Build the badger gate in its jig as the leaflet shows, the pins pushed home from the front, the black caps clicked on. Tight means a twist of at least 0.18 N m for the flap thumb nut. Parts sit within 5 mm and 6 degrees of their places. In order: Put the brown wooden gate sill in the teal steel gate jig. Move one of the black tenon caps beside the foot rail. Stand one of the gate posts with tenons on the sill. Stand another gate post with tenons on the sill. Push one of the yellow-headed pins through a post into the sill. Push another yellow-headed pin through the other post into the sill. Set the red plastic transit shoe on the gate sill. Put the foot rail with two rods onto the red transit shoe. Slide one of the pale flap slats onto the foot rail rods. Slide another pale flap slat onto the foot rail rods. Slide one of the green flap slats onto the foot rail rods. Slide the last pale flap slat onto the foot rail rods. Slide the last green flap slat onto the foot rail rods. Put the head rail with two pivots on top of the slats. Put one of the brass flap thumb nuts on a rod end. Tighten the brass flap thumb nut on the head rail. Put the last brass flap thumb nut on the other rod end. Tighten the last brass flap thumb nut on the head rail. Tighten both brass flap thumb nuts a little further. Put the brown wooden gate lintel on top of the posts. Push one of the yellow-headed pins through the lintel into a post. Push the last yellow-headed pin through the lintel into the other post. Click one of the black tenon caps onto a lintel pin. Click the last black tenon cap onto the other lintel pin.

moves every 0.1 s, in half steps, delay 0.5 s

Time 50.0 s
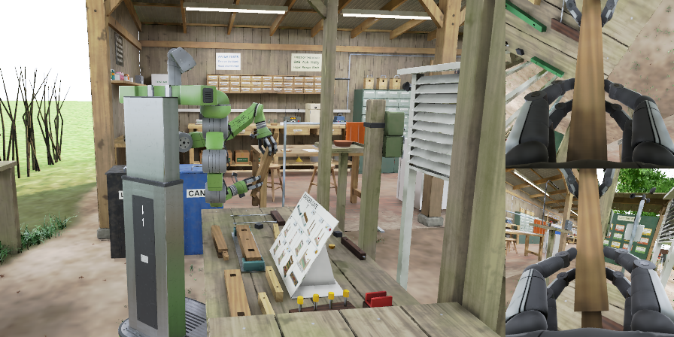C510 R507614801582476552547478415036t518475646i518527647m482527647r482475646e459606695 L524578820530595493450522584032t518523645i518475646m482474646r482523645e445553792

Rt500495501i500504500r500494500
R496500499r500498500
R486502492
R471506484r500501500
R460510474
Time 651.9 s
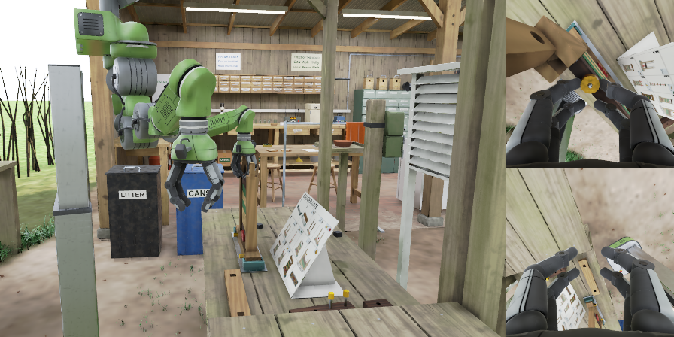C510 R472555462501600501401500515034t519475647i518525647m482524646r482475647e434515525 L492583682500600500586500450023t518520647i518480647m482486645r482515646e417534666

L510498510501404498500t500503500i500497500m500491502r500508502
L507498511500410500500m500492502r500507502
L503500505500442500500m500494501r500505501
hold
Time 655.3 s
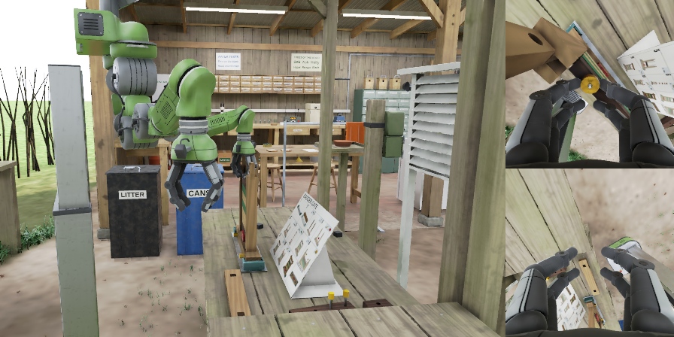C510 R472555462501600501401500515034t519475647i518525647m482524646r482475647e435516525 L491583682499600500583501444024t518520647i518480647m482485645r482514645e417533666

L511498506500404500500t500504500i500496500m500496500r500504500
L509498507500404500500t500502500i500497500m500494501r500506501
L508498509500410500500i500499500m500494502r500507502
L502498507501444498500m500494502r500506502
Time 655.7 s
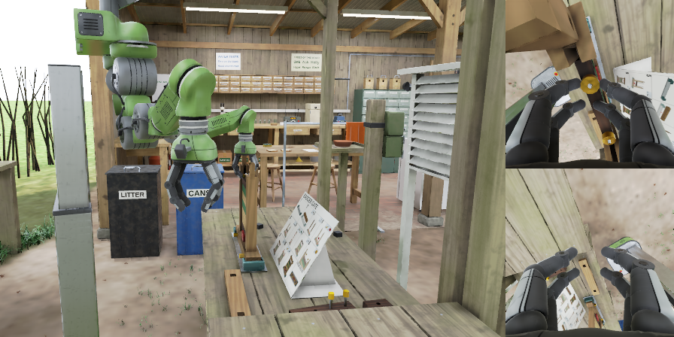C510 R472555462501600501401500515034t519475647i518525647m482524646r482475647e435516525 L493583681500600500599500490026t518521647i518479647m482486644r482513645e419535666

L498500503501480498500r500504501
L497500500
Lm500498500r500502500
Lt500497500i500503500m500502500r500498500
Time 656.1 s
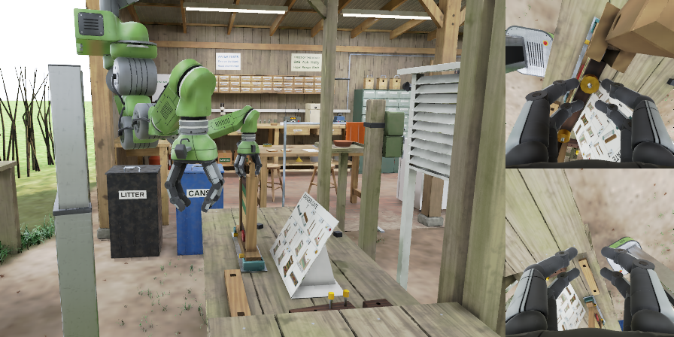C510 R472555462501600501401500515034t519475647i518525647m482524646r482475647e434516525 L497583682500600499581501559033t518525647i518475647m482482644r482517645e423537667

L497498500500502500500t500495500i500505500m500504500r500496500
L497498500499504502500t500495500i500505500
Lt500493498i500510497m500509498r500491498
L497498500498510499500t500483493i500524490m500523491r500477491
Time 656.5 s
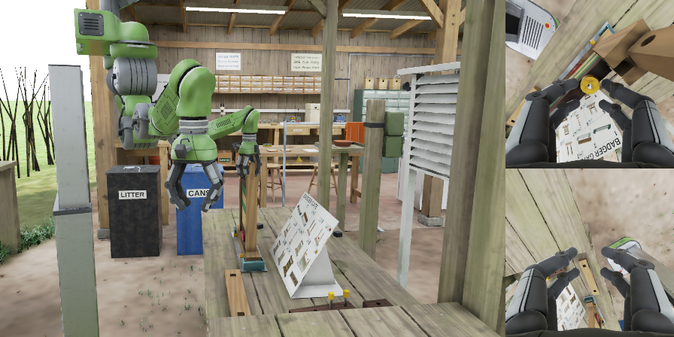C510 R472555462501600501401500515034t519475647i518525647m482524646r482475647e434516525 L497583683500600500564500577033t518524647i518475647m482477646r482523646e423538667

L492498497498540499500t500476489i500534483m500531484r500469484
L488498493500574500500t500481492i500527488m500518491r500482491
L485498493501590498500t500485495i500522492m500506498r500494498
L482498496501594498500t500489497i500516495m500501501r500499501
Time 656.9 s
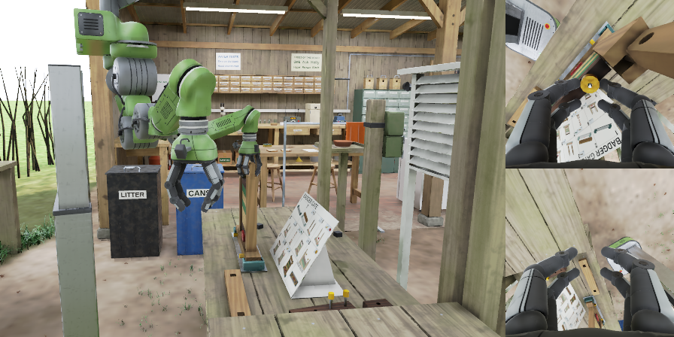C510 R472555462501600501401500515034t519475647i518525647m482524646r482475647e434516525 L497583683500600500565500576026t518521647i518479647m482479646r482520646e424537667

L481498498500596500500t500492498i500512497m500498502r500502502
L483498499500598500500t500493498i500510497m500496502r500504502
L483498505500598500500t499494498i500507498m500495502r500505502
L485498506500590500500t499495498i500506498m500494502r500506502
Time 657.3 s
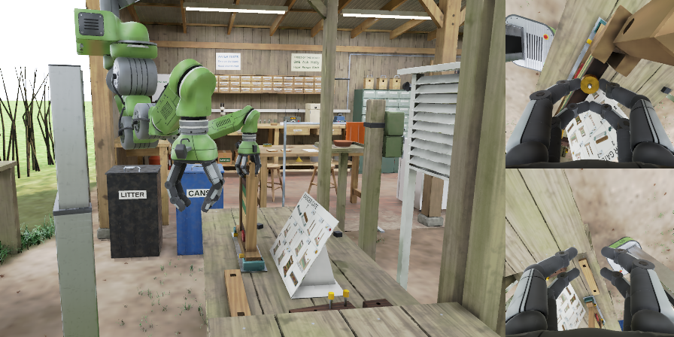C510 R472555462501600501401500515034t519475647i518525647m482524646r482475647e434516525 L497583682499600499584501554021t519518646i518481646m482495641r482505641e423537667

L489498504500556500500t500496499i500505499m500495502r500505502
Lt500497499i500504499m500496501r500504501
Lt500498499m500497501r500503501
L499500502500500500500r500503500
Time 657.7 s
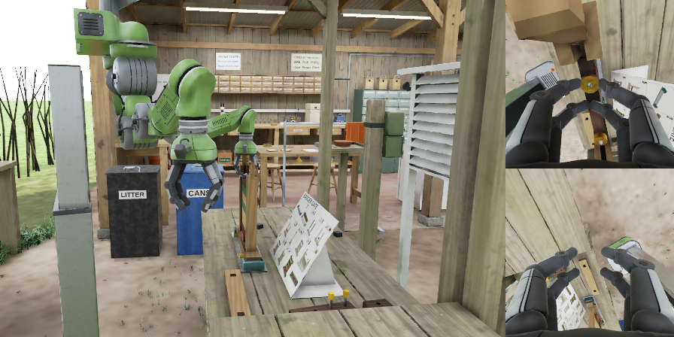C510 R472555462501600501401500515034t519475647i518525647m482524646r482475647e434516525 L493583681500600500599500484022t519519647i518481647m482492643r482508643e419535666

L499500502500494500500t500498499i500503499r500501500
L503500500500460500500t500499500i500501500m500501500
L508498496500424500500t500501500i500499500r500499500
L512498497500406500500t500501500i500499500m500499500r500501500e514502501
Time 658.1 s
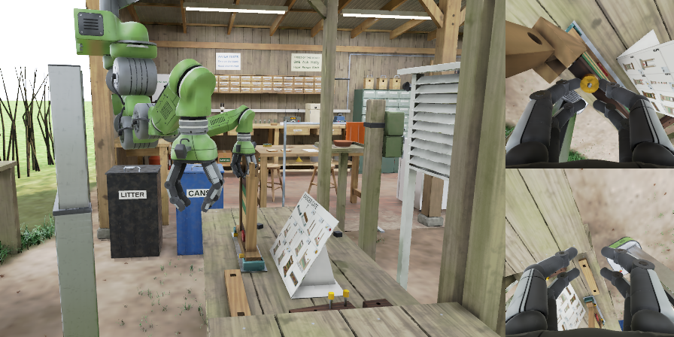C510 R472555462501600501401500515034t519475647i518525647m482524646r482475647e435516525 L491583682500600500583500444023t519519647i518480647m482486645r482514645e417533666

L513500500500402500500t500502500i500498500m500498500
L512500501500404500500t500502500i500498500m500497500r500503500
L511498506500404500500t500504500i500496500m500494500r500506500
L509498507501404498500i500498500m500493501r500506501
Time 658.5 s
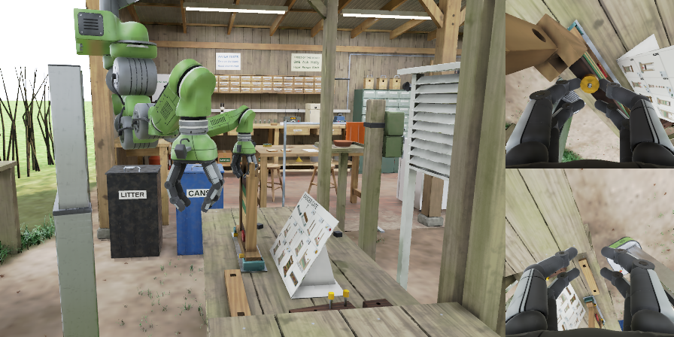C510 R472555462501600501401500515034t519475647i518525647m482524646r482475647e435516525 L492583682499600500589501455024t518519647i518480647m482485646r482516645e418534666

L508498509501410498500r500505501
L502498507498444499500r500503501
L499498504498480499500i500500499m500498500
hold
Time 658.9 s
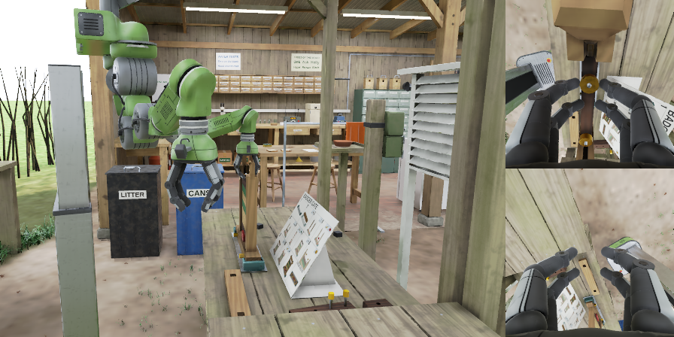C510 R472555462501600501401500515034t519475647i518525647m482524646r482475647e435516525 L495583681499600500597501525028t518522647i518477647m482483646r482517645e421535666

Lr500501500
Lt500496500i500503500m500503500r500497500
L494500501t500494500i500505500m500505500r500495500
L494502501502502501500
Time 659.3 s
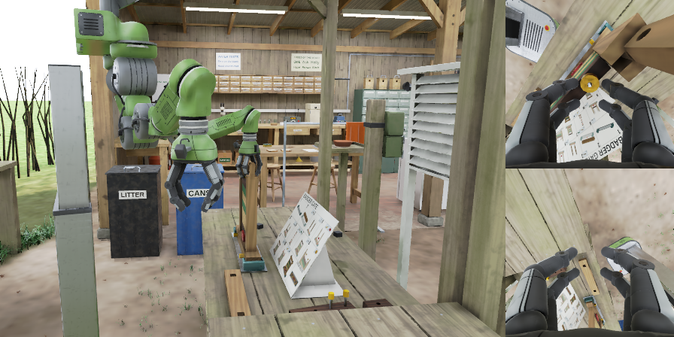C510 R472555462501600501401500515034t519475647i518525647m482524646r482475647e434516525 L498583683500600500565500576033t518525647i518475647m482477647r482523646e424537667

Lt500496499i500505499m500505499r500495499
L496500499501510498500t500499500i500502500m500501500r500499500
L492498497501540498500
L487498494500572500500i500502500
L484500495500590500500t500498499
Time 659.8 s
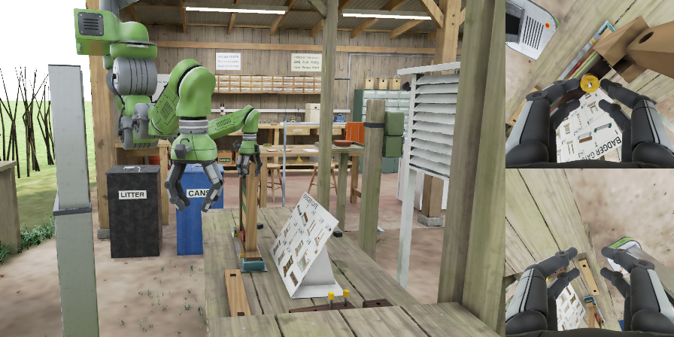C510 R472555462501600501401500515034t519475647i518525647m482524646r482475647e434516525 L497583683500600499564500577028t518521647i518478647m482478647r482521647e424537667

L484500495500596500500i500503500
L482498496500598500500i500503500
L483498499500596500500
L482500504500596500500
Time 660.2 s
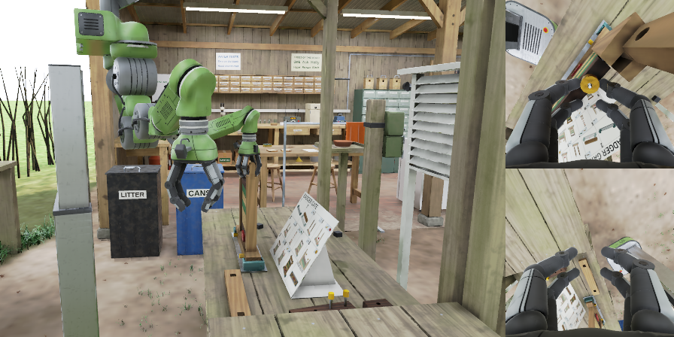C510 R472555462501600501401500515034t519475647i518525647m482524646r482475647e434516525 L497583682500600501574499567025t519520647i518479647m482481646r482518646e423537667

L485500506500590500500t500498499i500504499
L489498504500556500500
L495498503500520500500t499497499
Li500504498
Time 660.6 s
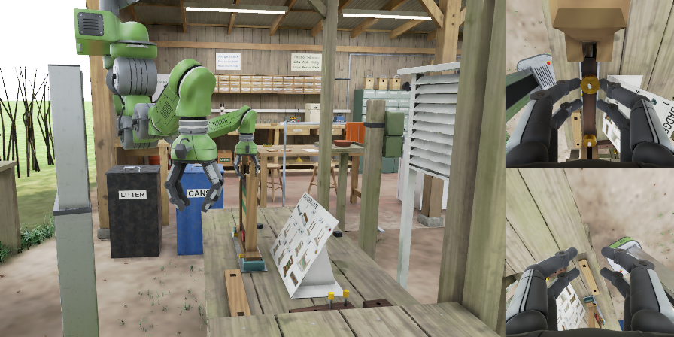C510 R472555462501600501401500515034t519475647i518525647m482524646r482475647e434516525 L494583681500600501600500502024t519520647i518480647m482481646r482518647e419535666

hold
L497500500500492500500t500499499i500501498m500497500r500504500
L501498498500462500500t500503499i500498498m500494500r500506500
L507498498500428500500i500497499m500495500
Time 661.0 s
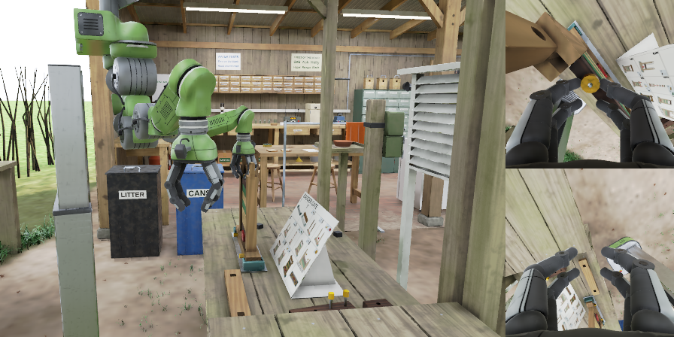C510 R472555462501600501401500515034t519475647i518525647m482524646r482475647e435516525 L491583682501600500584500445025t519520647i518480647m482481646r482518647e416534666

L511498499500412500500t500503500i500497500
L511500499500408500500i500497501
L512498501500408500500
L510498503500414500500
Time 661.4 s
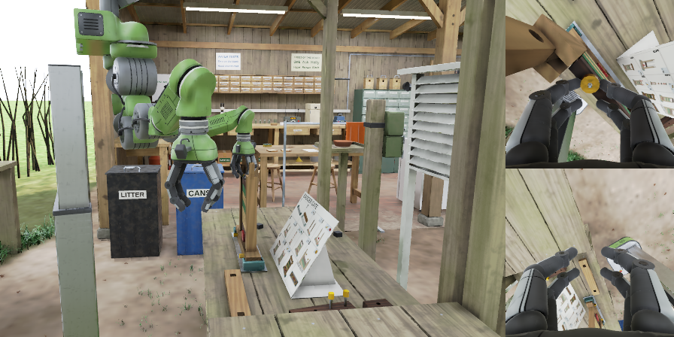C510 R472555462501600501401500515034t519475647i518525647m482524646r482475647e435516525 L491583682500600500584500446024t518520646i518480647m482481647r482519647e417534666

L505498504501448498500
L499498502500482497500
hold
hold
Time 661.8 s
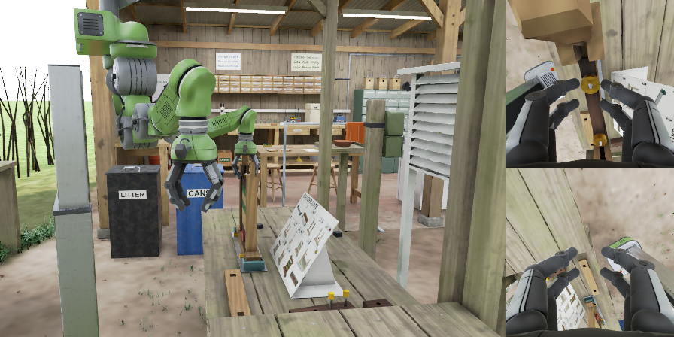C510 R472555462501600501401500515034t519475647i518525647m482524646r482475647e435516525 L494583681500600501600500504031t518524646i518477646m482476647r482524647e420535666

Lt500499500i500502500m500503500r500497500
Lt500496500i500504500m500505500r500495500
Lm500505500r500495500
Lt500496500i500504500m500505500r500495500
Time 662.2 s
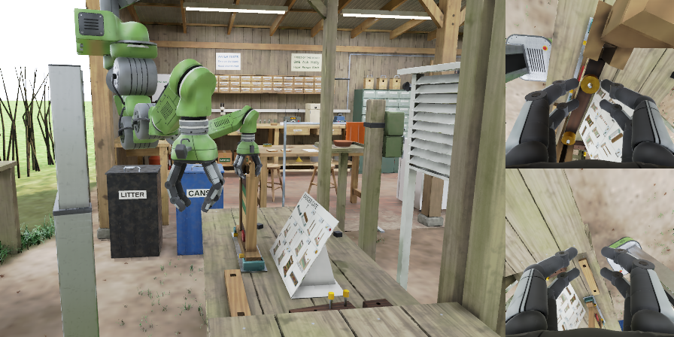C510 R472555462501600501401500515034t519475647i518525647m482524646r482475647e434516525 L496583681500600501590500544032t518524646i518476646m482476647r482524647e421537666

Lt500496500i500504500m500505500r500495500
Lt500501500i500504500m500505500r500495500
Li500499500m500505500r500495500
L497500500m500505500r500495500
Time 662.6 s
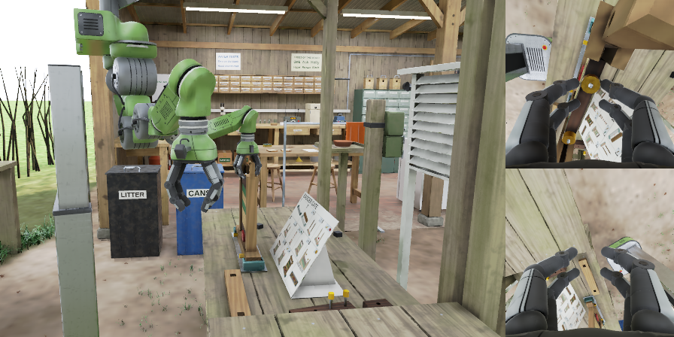C510 R472555462501600501401500515034t519475647i518525647m482524646r482475647e434516525 L496583681501600500590499544029t518522646i518477646m482478647r482522647e421537666

Lm500505500r500495500
Lm500505500r500495500
Lt500501500m500505500r500495500
Lm500505500r500495500
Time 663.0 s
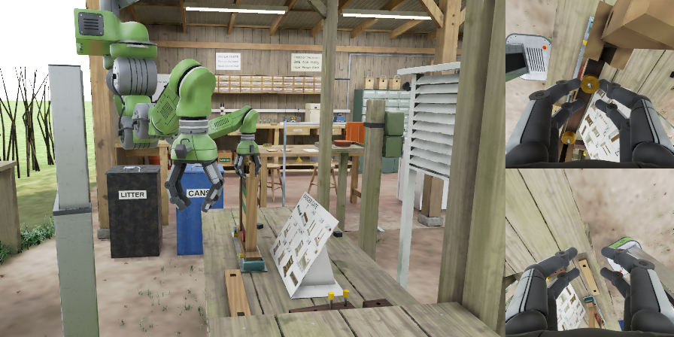C510 R472555462501600501401500515034t519475647i518525647m482524646r482475647e434516525 L496583681501600500590499544024t518520646i518480647m482484647r482516647e421537666

Lm500503500r500497500
Lt500487496i500519493m500518491r500482491
Lt500499500i500502500m500503499r500497499
Lt500498499i500504499m500506497r500494497
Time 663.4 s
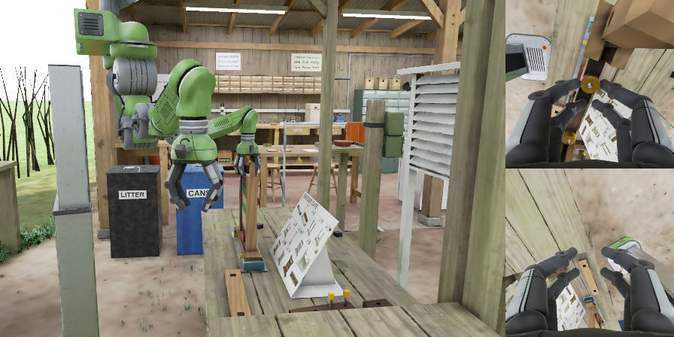C510 R472555462501600501401500515034t519475647i518525647m482524646r482475647e435516525 L496583681500600500590499544026t518521646i518479647m482490647r482510647e421537666

Lt500484494i500523490m500524486r500476486
Lt500471486i500539477m500539471r500461471
Lt500467482i500544470m500544463r500456463
Lm500543464r500457464
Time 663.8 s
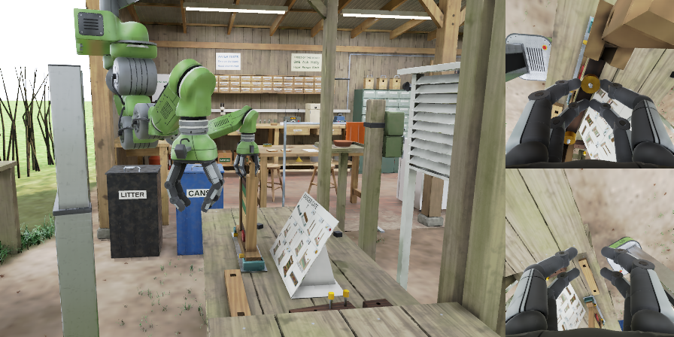C510 R472555462501600501401500515034t519475647i518525647m482524646r482475647e434516525 L496583681500600500590499544022t518520646i518482646m482494646r482506646e421537666

Lm500543464r500457464
Li500544470
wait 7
L496498502500510500500
L494498501500520500500
L493498499500528500500
L493498499500534500500
L492498501500536500500
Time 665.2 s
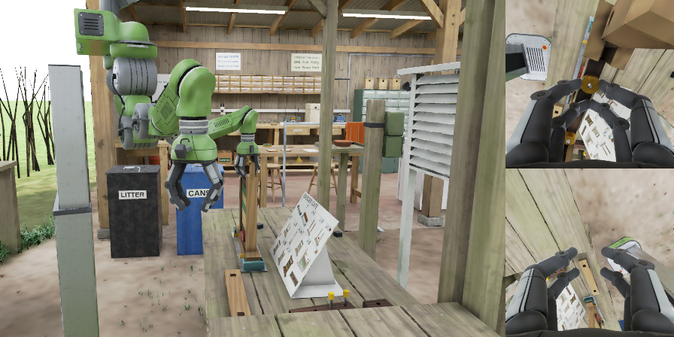C510 R472555462501600501401500515034t519475647i518525647m482524646r482475647e434516525 L496583681500600500590499544019t518518645i518483645m482496645r482505646e421537666

L492498501500536500500
L492498501500530500500
L494498501500522500500
L494498501500512500500
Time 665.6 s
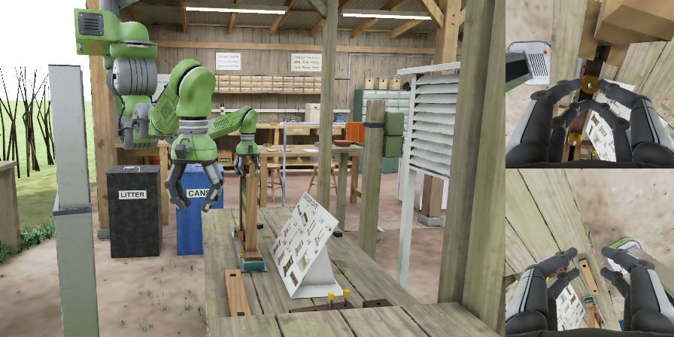C510 R472555462501600501401500515034t519475647i518525647m482524646r482475647e434516525 L495583681500600500595500532019t518518645i518483645m482496645r482505646e421537666

hold
L497498500500502500500
hold
hold
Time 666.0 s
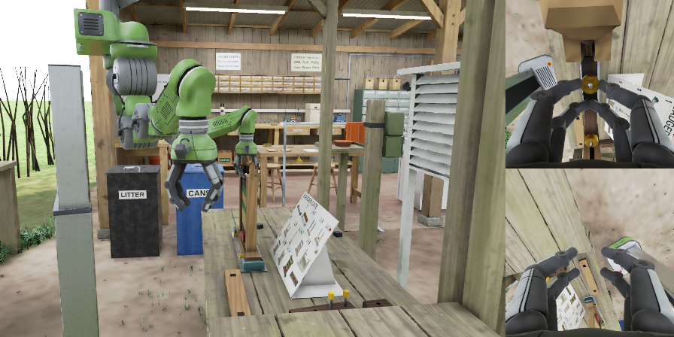C510 R472555462501600501401500515034t519475647i518525647m482524646r482475647e434516525 L494583681500600500600500506019t518518645i518483645m482496645r482505646e420536666

hold
hold
hold
hold
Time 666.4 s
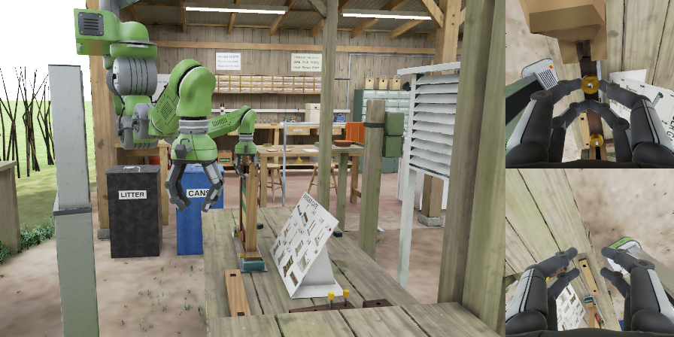C510 R472555462501600501401500515034t519475647i518525647m482524646r482475647e435516525 L494583681500600500600500500019t518518645i518483645m482496645r482505646e420536666

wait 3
L496498502500508500500
L493498502500518500500
L493498502500528500500
L493498502500534500500
L490498503500536500500
L490498503500534500500
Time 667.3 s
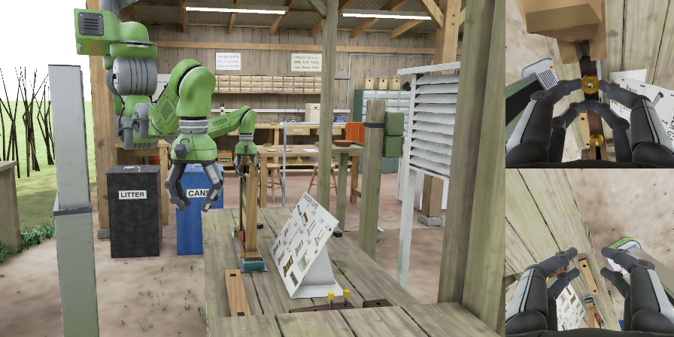C510 R472555462501600501401500515034t519475647i518525647m482524646r482475647e435516525 L494583681500600500600500499019t518518645i518483645m482496645r482505646e420536666

L493498502501530498500
L493498502501522498500
L494498501500512500500
hold
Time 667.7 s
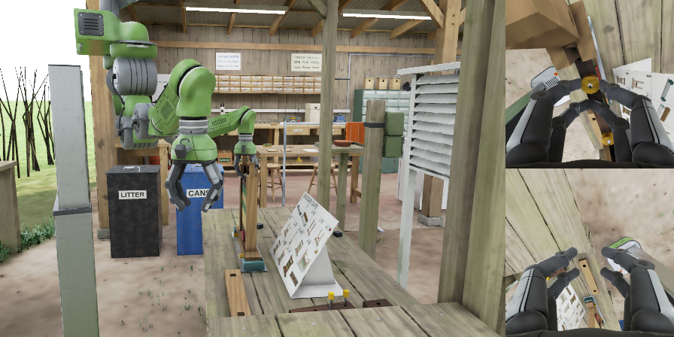C510 R472555462501600501401500515034t519475647i518525647m482524646r482475647e434516525 L493583681500600500597500478019t518518645i518483645m482496645r482505646e419535666

hold
L496498502500508500500
L496498502500516500500
L495498503500520500500
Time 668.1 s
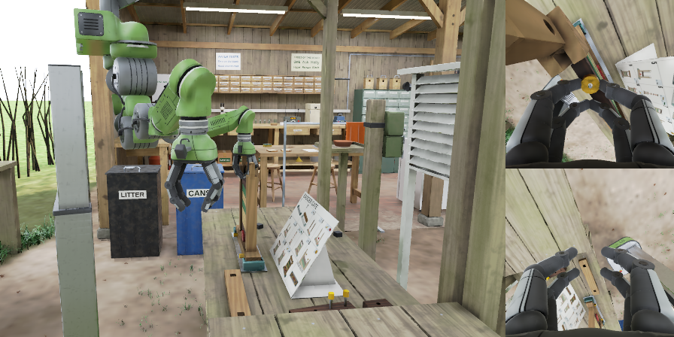C510 R472555462501600501401500515034t519475647i518525647m482524646r482475647e434516525 L492583681500600500591500459019t518518645i518483645m482496645r482505646e417534666

L493498502500518500500
L496498502500510500500
hold
hold
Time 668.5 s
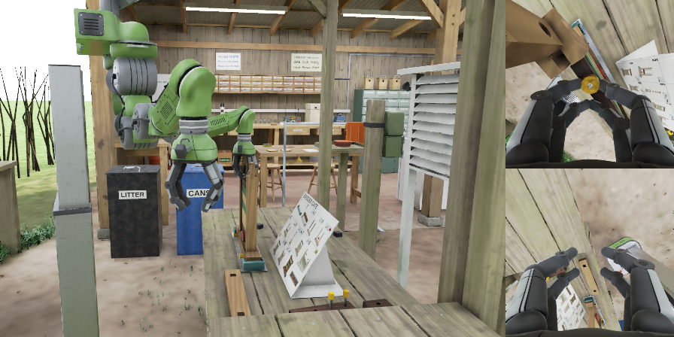C510 R472555462501600501401500515034t519475647i518525647m482524646r482475647e435516525 L492583682500600500589500455019t518518645i518483645m482496645r482505646e417534666

hold
Lt500483493i500525488m500525485r500475485
Lt501500500i500501500m500501500r500499500
Lt500501500i500499500m500499500r500501500
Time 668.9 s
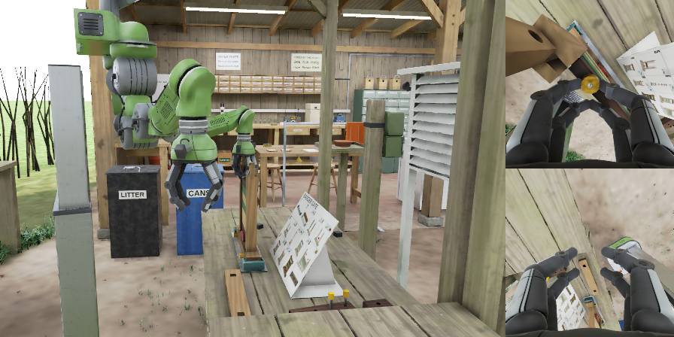C510 R472555462501600501401500515034t519475647i518525647m482524646r482475647e435516525 L491583682499600500584501446019t518518645i518483645m482496645r482505646e417534666

Lt500501500i500499500m500499500r500501500
Lt500501499i500499499m500499499r500501499
Lt500502499i500499499m500498499r500502499
Lt500508500i500493500m500489500r500511500
Li500493501m500484501r500516501
Lt500505502i500495501m500486501
Lt500500501i500500501r500508500
L500498500500480500500t500497501i500502500r500504500
L504498498500442500500i500502500
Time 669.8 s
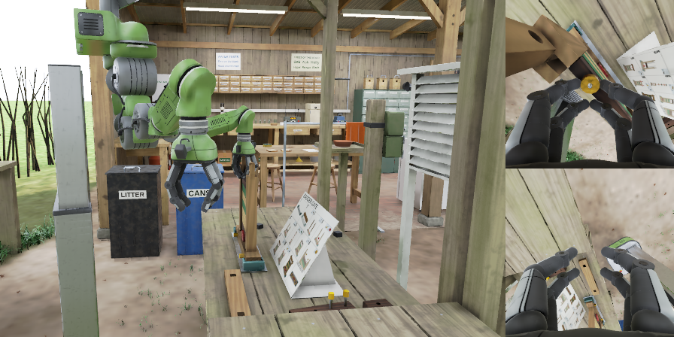C510 R472555462501600501401500515034t519475647i518525647m482524646r482475647e435516525 L491583682499600500584501446026t518522645i518479645m482492646r482508646e417533666

L510498497501416498500t500498500m500499500e513504500
L511500499501410498500e514504501
Re500492500 L512500501498408499500e516506502
L512498504498408499500
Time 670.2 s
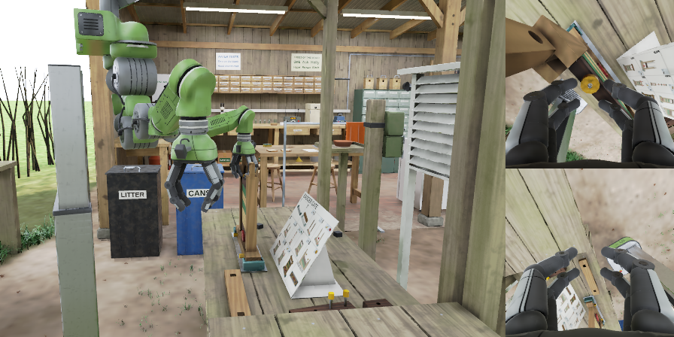C510 R472555462501600501401500515034t519475647i518525647m482524646r482475647e435516525 L492583682499600500585501448037t518527646i518474647m482477647r482523647e417533666

L508498503500428500500
L502498501500466500500
L499498502
hold
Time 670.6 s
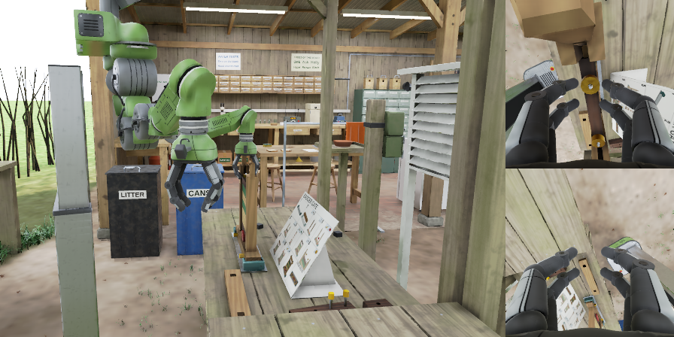C510 R472555462501600501401500515034t519475647i518525647m482524646r482475647e435516525 L494583681500600500600500506033t518525647i518475646m482476647r482524647e419535666

L497500500500500500500
hold
L496498502
L496498502t500495500i500505500m500505500r500495500
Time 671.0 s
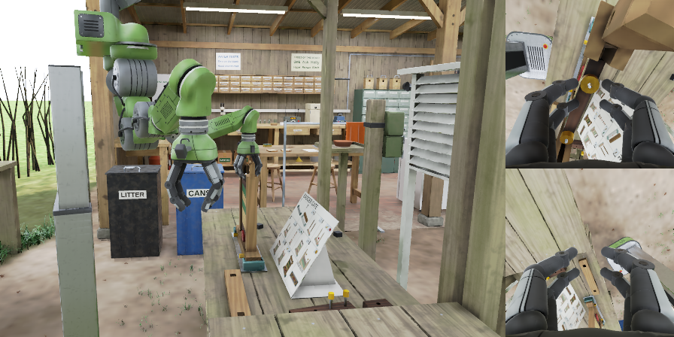C510 R472555462501600501401500515034t519475647i518525647m482524646r482475647e434515525 L496583682500600500589500546033t518525647i518475646m482476647r482524647e422536667

hold
Lt500495500i500505500m500505500r500495500
Lt500495500i500505500m500505500r500495500
Lt501500500i500499500m500505500r500495500
Lt500501500m500505500r500495500
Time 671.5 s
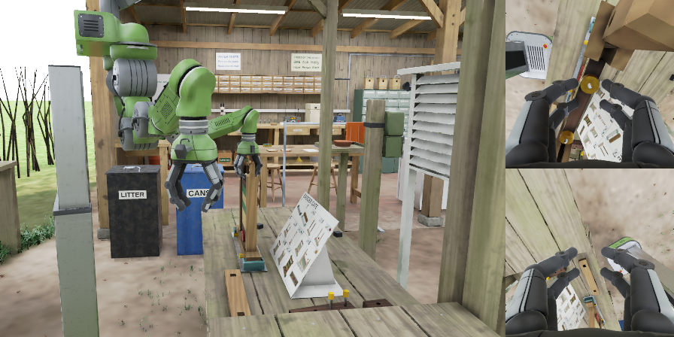C510 R472555462501600501401500515034t519475647i518525647m482524646r482475647e434515525 L496583682500600500589500546033t518525647i518476646m482476647r482524647e422536667

Lm500505500r500495500
Li500501500m500505500r500495500
Li500501500m500505500r500495500
Lm500506500r500495500
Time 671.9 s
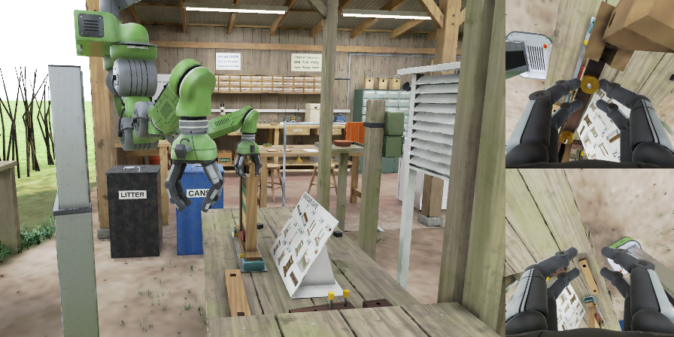C510 R472555462501600501401500515034t519475647i518525647m482524646r482475647e434515525 L496583682500600500589500546024t518520647i518480647m482482647r482518647e422536667

Lm500506500r500495500
Lm500506500r500495500
Lt500492498i500511497m500509496r500491496
Lt500478491i500530487m500527483r500473484
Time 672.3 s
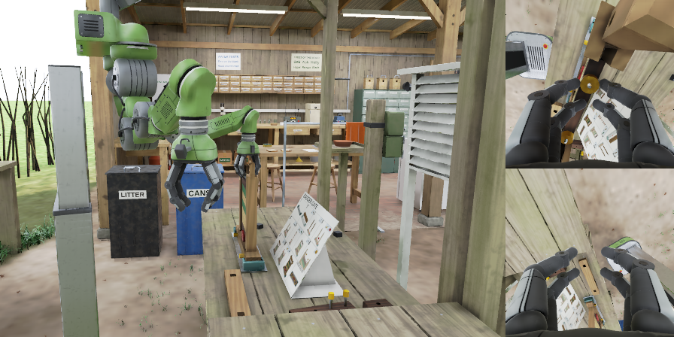C510 R472555462501600501401500515034t519475647i518525647m482524646r482475647e434515525 L496583682500600500589500546026t518521647i518479647m482488647r482512647e422536667

Lt500467482i500544473m500540468r500460468
Lt500466479i500546468m500542464r500458464
Lt500466480i500546469r500458465
hold
